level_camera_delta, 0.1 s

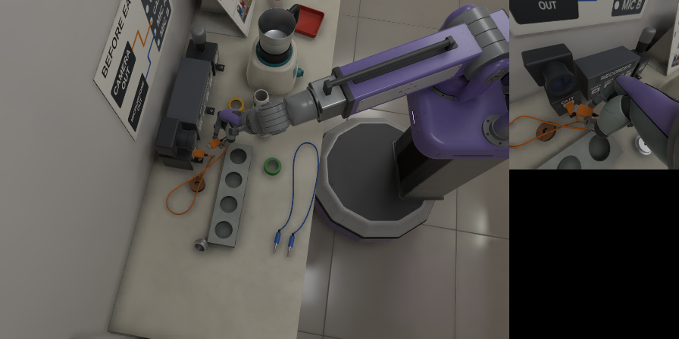R -83 1057 447, -38 85 -36, -48 15 87, 1, tips 15 30 122, 20 60 122, 7 33 70, -8 29 64, -17 32 56. Base. Camera 1169, 1 95 32, 100 -2 0

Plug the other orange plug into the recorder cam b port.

R499510535506518496499t505522491i500478492m500500500r499501499l501500501 B500500500
